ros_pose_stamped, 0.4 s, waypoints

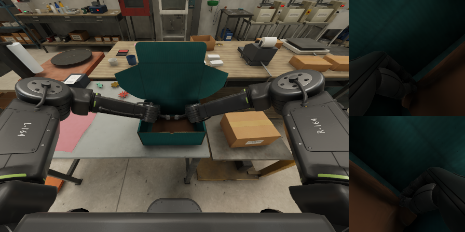R 572 -74 45, 12 0 -99, 99 1 12, 0, tips 12 37 104, 19 45 106, 3 43 106, -11 38 102, -23 40 92. L 570 96 45, 12 1 -99, -99 -1 -12, 0, tips 14 -32 105, 18 -43 106, 4 -38 104, -10 -38 103, -23 -40 92. Base. Head 0 50. Camera 132 0 574, 64 0 -77, 0 -100 0
right_pose: {position: {x: 0.5717, y: -0.0743, z: 0.0451}, orientation: {x: 0.703, y: 0.709, z: 0.042, w: 0.044}}
right_gripper: {position: 0.0000}
right_thumb: {thumb_x: 0.0123, thumb_y: 0.0372, thumb_z: 0.1038}
right_index: {index_x: 0.0187, index_y: 0.0446, index_z: 0.1063}
right_middle: {middle_x: 0.0031, middle_y: 0.0431, middle_z: 0.1056}
right_ring: {ring_x: -0.0105, ring_y: 0.0381, ring_z: 0.1017}
right_little: {little_x: -0.0235, little_y: 0.0399, little_z: 0.0919}
left_pose: {position: {x: 0.5702, y: 0.0960, z: 0.0447}, orientation: {x: -0.709, y: 0.702, z: -0.041, w: 0.045}}
left_gripper: {position: 0.0000}
left_thumb: {thumb_x: 0.0144, thumb_y: -0.0317, thumb_z: 0.1050}
left_index: {index_x: 0.0180, index_y: -0.0427, index_z: 0.1057}
left_middle: {middle_x: 0.0037, middle_y: -0.0382, middle_z: 0.1044}
left_ring: {ring_x: -0.0105, ring_y: -0.0380, ring_z: 0.1026}
left_little: {little_x: -0.0227, little_y: -0.0399, little_z: 0.0920}
base: {forward: 0.0000, left: 0.0000, turn_left: 0.000}
head: {pan: 0.002, tilt: 0.873}

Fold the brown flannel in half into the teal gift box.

right_pose: {position: {x: 0.5829, y: -0.0747, z: 0.0258}, orientation: {x: 0.703, y: 0.708, z: 0.045, w: 0.047}}
right_thumb: {thumb_x: 0.0190, thumb_y: 0.0750, thumb_z: 0.0772}
right_index: {index_x: 0.0155, index_y: 0.0183, index_z: 0.0925}
right_middle: {middle_x: 0.0041, middle_y: 0.0309, middle_z: 0.0985}
right_ring: {ring_x: -0.0104, ring_y: 0.0388, ring_z: 0.1021}
right_little: {little_x: -0.0234, little_y: 0.0401, little_z: 0.0919}
left_pose: {position: {x: 0.5813, y: 0.0963, z: 0.0251}, orientation: {x: -0.709, y: 0.702, z: -0.045, w: 0.048}}
left_thumb: {thumb_x: 0.0196, thumb_y: -0.0742, thumb_z: 0.0759}
left_index: {index_x: 0.0145, index_y: -0.0165, index_z: 0.0906}
left_middle: {middle_x: 0.0050, middle_y: -0.0288, middle_z: 0.0982}
left_ring: {ring_x: -0.0105, ring_y: -0.0385, ring_z: 0.1025}
left_little: {little_x: -0.0231, little_y: -0.0403, little_z: 0.0920}
base: {forward: 0.0000, left: -0.0008, turn_left: 0.000}
